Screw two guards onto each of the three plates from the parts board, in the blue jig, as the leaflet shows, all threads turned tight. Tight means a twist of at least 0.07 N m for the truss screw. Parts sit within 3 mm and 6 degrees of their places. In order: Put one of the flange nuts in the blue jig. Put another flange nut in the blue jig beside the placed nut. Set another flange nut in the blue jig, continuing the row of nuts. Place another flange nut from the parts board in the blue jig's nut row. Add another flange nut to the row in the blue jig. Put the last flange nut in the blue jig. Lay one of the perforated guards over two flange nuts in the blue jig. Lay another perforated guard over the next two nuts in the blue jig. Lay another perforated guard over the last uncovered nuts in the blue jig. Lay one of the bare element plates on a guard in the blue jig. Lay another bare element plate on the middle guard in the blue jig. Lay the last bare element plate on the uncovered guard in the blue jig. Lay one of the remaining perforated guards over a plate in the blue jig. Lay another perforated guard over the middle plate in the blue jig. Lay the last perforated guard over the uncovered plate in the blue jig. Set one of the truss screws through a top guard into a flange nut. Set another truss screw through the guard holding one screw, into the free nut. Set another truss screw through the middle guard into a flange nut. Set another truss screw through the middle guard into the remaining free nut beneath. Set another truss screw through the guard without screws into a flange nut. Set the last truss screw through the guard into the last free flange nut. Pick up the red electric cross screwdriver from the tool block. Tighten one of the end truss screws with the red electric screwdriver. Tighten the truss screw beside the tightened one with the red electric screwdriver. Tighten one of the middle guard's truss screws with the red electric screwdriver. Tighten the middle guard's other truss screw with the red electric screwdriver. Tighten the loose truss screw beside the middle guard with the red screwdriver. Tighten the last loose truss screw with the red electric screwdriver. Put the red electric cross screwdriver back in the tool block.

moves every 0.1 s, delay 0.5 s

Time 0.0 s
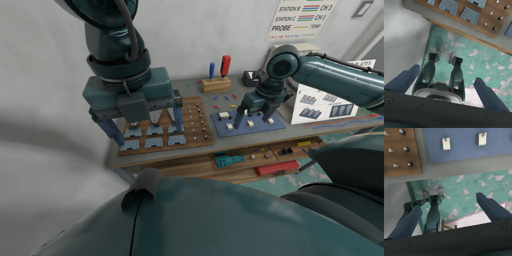C550 R553589328500600500596500529110e618545292 L478558290501600499596500528110e432465243 E483550

hold
B500499499
B502496497
B503492494
B504488490
B506484487
B508481484
B508477482
B509474479
B510471477
B511469475
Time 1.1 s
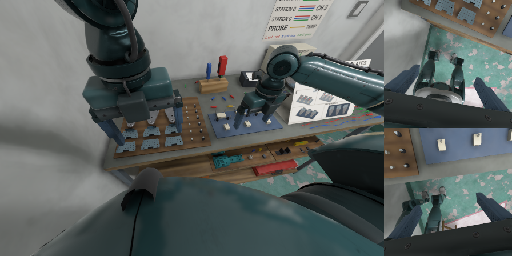C550 R553589328500600500596500529110e620545292 L478558290501600499596499528110e433465244 E483550

B512467473
B513465471
B513464470
B513463470
B513463470
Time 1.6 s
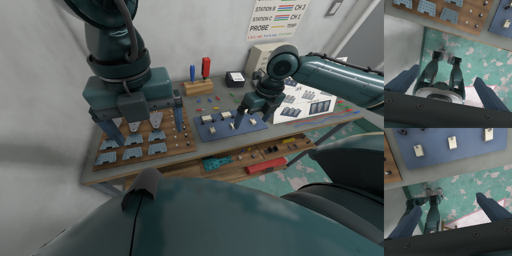C550 R553589328500600500596500529110e621545292 L478558290501600499596500528110e434465245 E483550

B514462469
B513463470
B513463471
B513464471
B512466472
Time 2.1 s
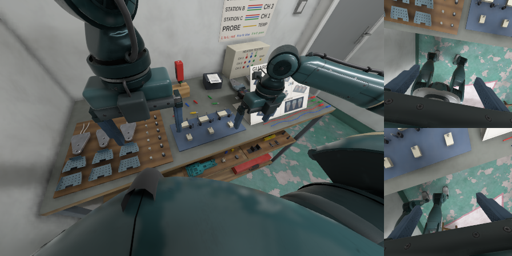C550 R553589328500600500596500529110e621545292 L478558290501600499596500528110e434465245 E483550

B511469474
B511471476
B510473479
B509476481
B507480483
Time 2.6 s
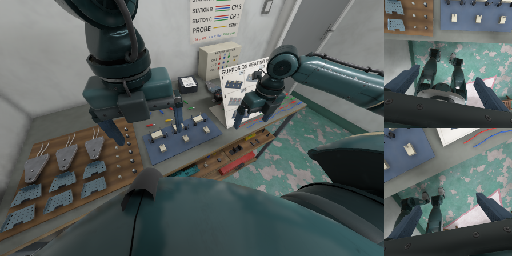C550 R553589328500600500596500529110e620545292 L478558290501600499596500528110e434465245 E483550

B506483486
B505486489
B504491492
B502495496
hold
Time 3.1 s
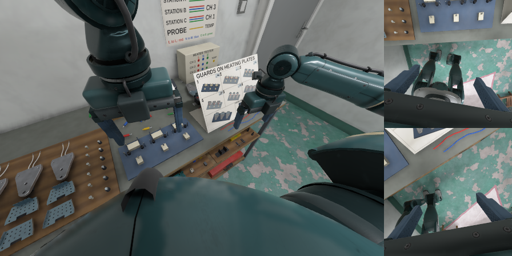C550 R553589328500600500596500529110e618545291 L478558290500600499596500528110e432465243 E483550

hold
hold
hold
hold
R500503500 L500503500
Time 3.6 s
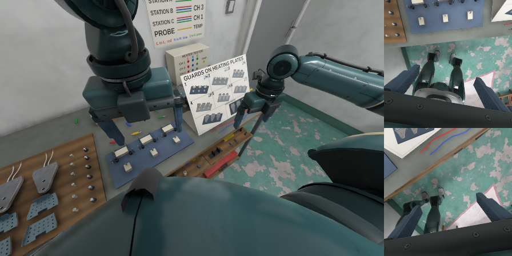C550 R553589328500600500596500529110e618545292 L478558290501600499596500528110e432465243 E483550

R500509500e500509500 L500509500e500509500
R500517500e500518500 L500517500e500518500
R500523500e500522500 L500523500e500522501
R500525500e500521499 L500525500e501521502
R500522500e500520499 L500522500e501520501
R500520500e500520500 L500520500e500520500
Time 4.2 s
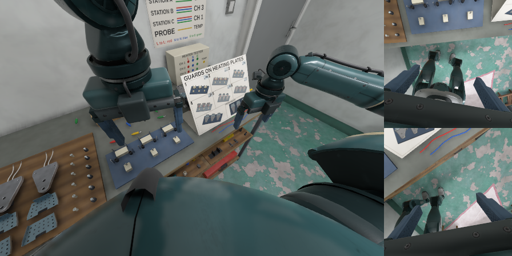C550 R553590328500600500596500529110e618546292 L478558290501600499596500528110e432467244 E483550

R500519500e500519500 L500519500e499520499
R500520500e500520500 L500519500e500520500
R500518500e500520500 L500518500e500519499
R500513500e500518501 L500513500e499519497
R500506500e500511501 L500506500e499511497
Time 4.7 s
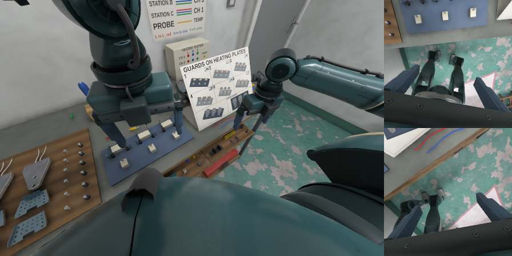C550 R553591328500600500596500529110e618547292 L478560290501600499596500528110e433467244 E483550

hold
hold
hold
hold
E502500
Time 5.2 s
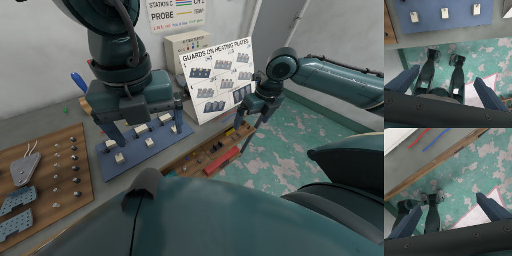C550 R553589328500600500596500529110e618545292 L478558290501600499596500528110e432466243 E483550

E518497
E546493
E580488
E608484
E622482
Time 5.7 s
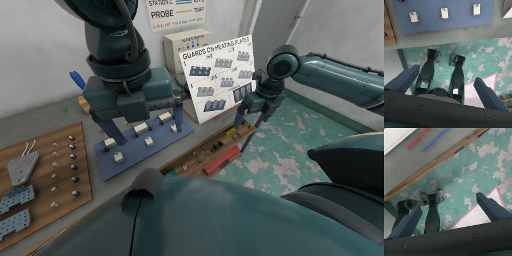C550 R553589328500600500596500528110e618545292 L478558290501600499596500528110e432465243 E484550

E619483
E601485
E568490
hold
hold
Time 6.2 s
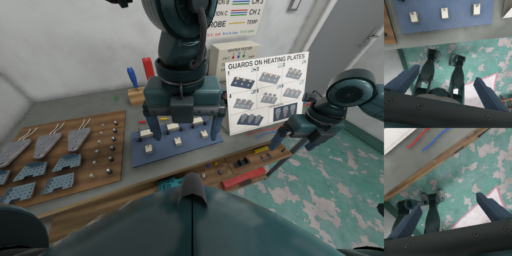C547 R589591296500600500599500486110e633547236 L505559293500600499599500486110e444467269 E508546

hold
hold
hold
hold
hold
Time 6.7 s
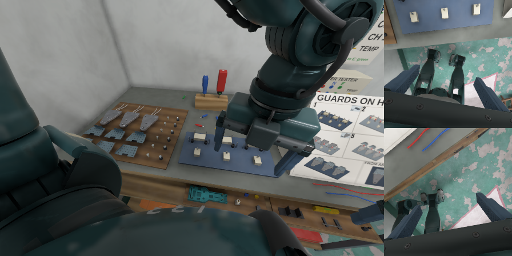C543 R607592259500600500587500451110e627548186 L528560286500600499587500451110e462468286 E529543

L501500499
L503500497498498498500
L507501493495496496500
L513500487492493493500
L518499483488489491500
L523496479484486489500
L528492477481482487500
L532487477478478486500
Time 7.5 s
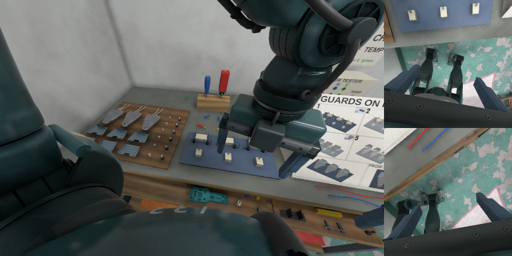C543 R607592258500600500587500451110e626548186 L530560284503600496588495453110e462468287 E529543

L535481479474475486500
L538474484470471487500
L539468492466467488500
L539464503463464489500
L537463516460461491500
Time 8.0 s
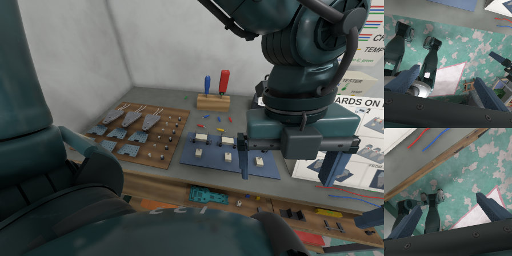C543 R607592258500600500587500451110e626548186 L543557272529591470593466489110e461472297 E529543

L533465531457458494500
L527470546454456496500
L518479558453455499500
L509492568452454501500e486529525
L498507572452454503500e485533525
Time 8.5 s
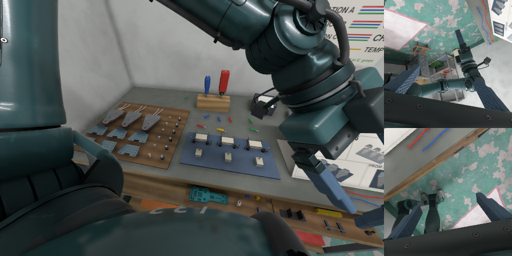C543 R607592258500600500587500451110e626548186 L564539271571554455566469569110e457482311 E529543

L485522575451454505500e483534523
L473533575452454506500e481534519
L462539574455453507500e478535516
L449542575459452507500e474536513
L436542575462452507500e468536509
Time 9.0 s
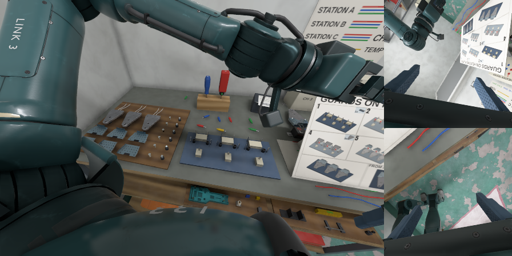C543 R607592258500600500587500451110e626548186 L573532304595531497486550586110e450496325 E529543

L424541572465453507500e463535503
L414543563468454507500e462535498
L411542547470457508500e463531494
L411540531472461509500e465526490
L414536517474465509500e469523488
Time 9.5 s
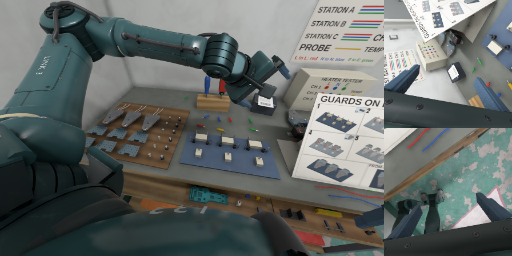C543 R607592258500600500587500451110e626548186 L548553345569560539440579485110e435516333 E529543

L420531506476468509500e470519486
L430525498479473508500e475514486
L439520494481477508500e479511487
L450514492485481507500e484508489
L460510491488485506500e488506491
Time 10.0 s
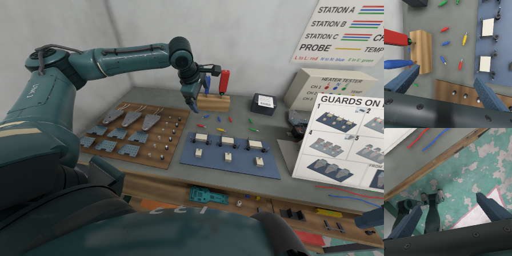C543 R607592258500600500587500451110e626548186 L501575367525591533474539411110e415532329 E529543

L470506492491490504500
L481503495494493503500
L491502497
L497501499499499501500
hold
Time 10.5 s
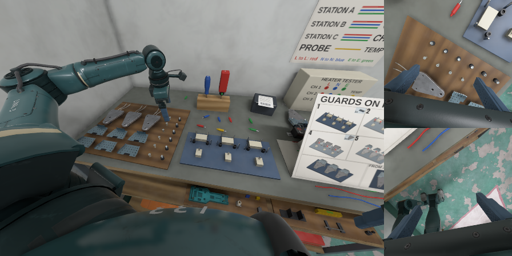C543 R607592258500600500587500451110e626548186 L469586364503600506511505401110e404538322 E529543

hold
L501507500500500500460
L500514500500501500460
L500516500500501500460
L500516501500500499460
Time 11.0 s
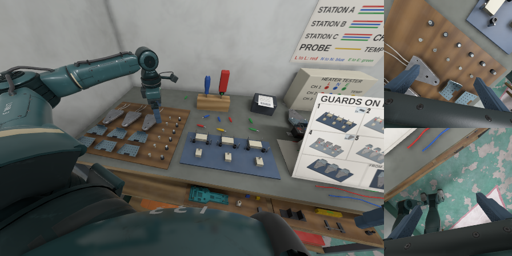C543 R607592258500600500587500451110e626548186 L464586362500600500518500402110e402539321 E529543

L500516500500500500460
L500516500500500500460
L500516500500501500460
L499516501500501500460
L500516500500500500463
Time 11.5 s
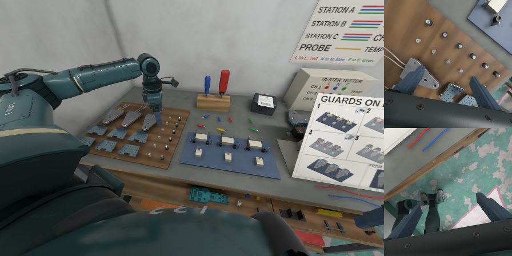C543 R607592258500600500587500451110e626548186 L464593362500600500517500401082e401540320 E529543

L500516500
L500515500
L500513500
L500508500
hold
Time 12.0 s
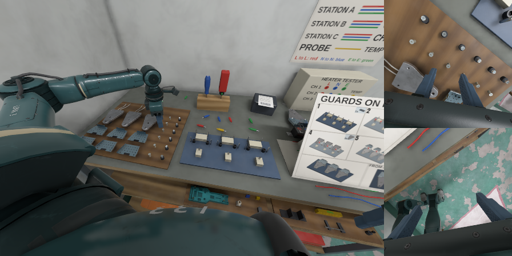C543 R607592258500600500587500451110e626548186 L464602362500600500517500401037e402542321 E529543

hold
hold
L501505500
L501510500
L501509500
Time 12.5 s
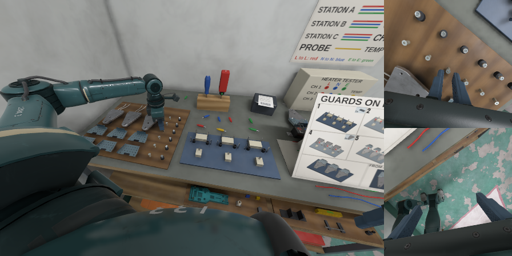C543 R607592258500600500587500451110e626548186 L464608362500600500517500401018e402544321 E529543

L500506500
hold
hold
L500500501500500500490
hold
L500500500
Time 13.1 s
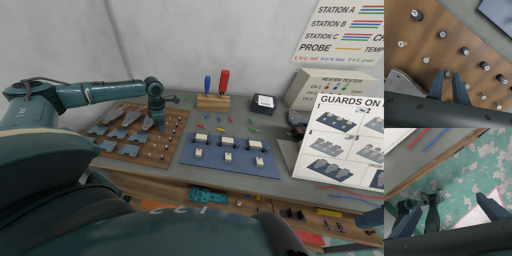C543 R607592258500600500587500451110e626548186 L464611362500600500517500401018e402545321 E529543

hold
hold
L500500500500500500497
hold
hold
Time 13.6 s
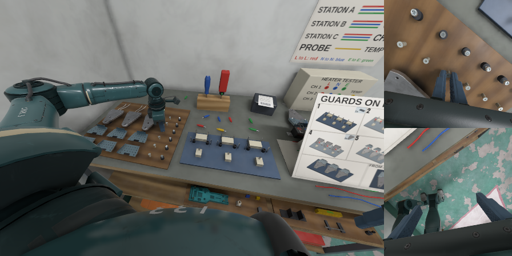C543 R607592258500600500587500451110e626548186 L464611363500600499517499401009e402545321 E529543

L500494500
L501487500
L508480498
L518477495
L533484491
L546494488e528499520
L553499486500499499500e534497522
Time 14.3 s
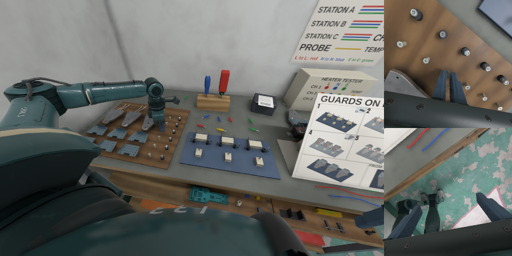C543 R607592258500600500587500451110e626548186 L464609363500600500517500401009e402544321 E529543

L553500486
L553500486
L553500487
L553500486500499500500
L552500486
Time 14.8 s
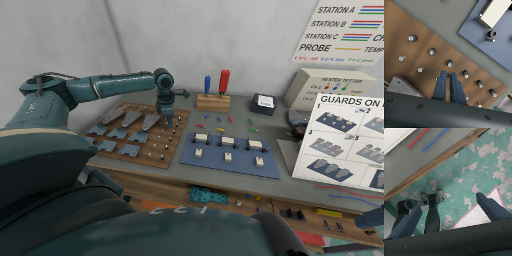C543 R607592258500600500587500451110e626548186 L484602357500600500517500402009e414543329 E529543

L552500486e547500508
L551500486e549497505
L552500486
L553500486500499499500
L553499487
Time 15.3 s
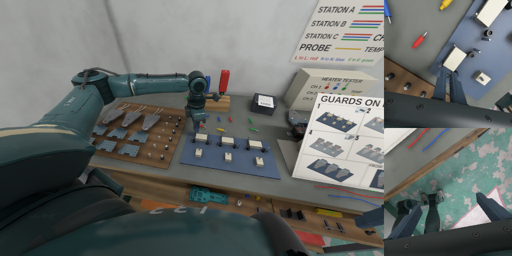C543 R607592258500600500587500451110e626548186 L510602350500600500519500402009e439544338 E529543

L551499487
L552499486
L552500486500499500500e551497481
L551500487
L549500488
